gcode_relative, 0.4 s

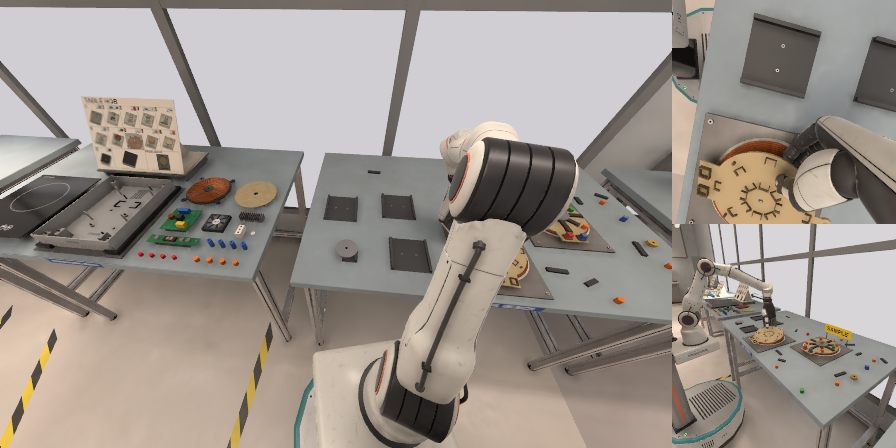R 429 -379 76, -52 -68 -51, 31 41 -86, 0, tips 23 72 171, 29 94 177, 5 92 177, -17 91 172, -39 95 155. Base. Head -8 47. Camera 20 144 631, 68 -9 -73, -14 -99 0

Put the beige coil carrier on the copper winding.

G91 G1 X2.4 Y2.0 Z-4.2 A4.0 B-3.0 C0.0 S10.8
M100 (thumb) -0.5 -10.7 1.9
M100 (index) 0.1 6.5 0.5
M100 (middle) -0.1 6.2 0.4
M100 (ring) -0.1 5.8 0.4
M100 (little) 0.2 3.3 0.0
